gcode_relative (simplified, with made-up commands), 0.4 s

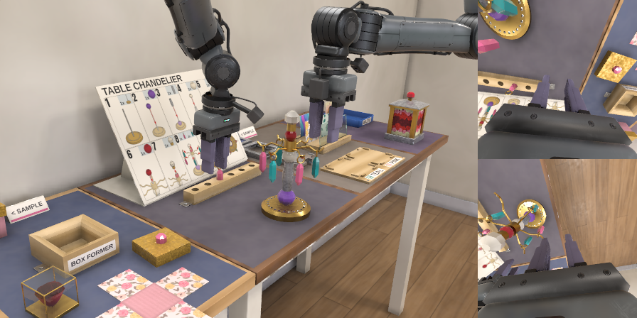R 198 45 219, 1 0 -100, -100 9 0, 31. L 400 145 130, 7 0 -100, 3 100 0, 31. Base. Camera -203 854 483, 57 -75 -34, -79 -61 3

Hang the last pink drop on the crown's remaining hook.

T1 G91 G1 X-43.6 Y-68.0 Z6.4
T2 G91 G1 X45.5 Y-72.6 Z-6.2 A-0.2 B-2.3 C0.0 S31.5
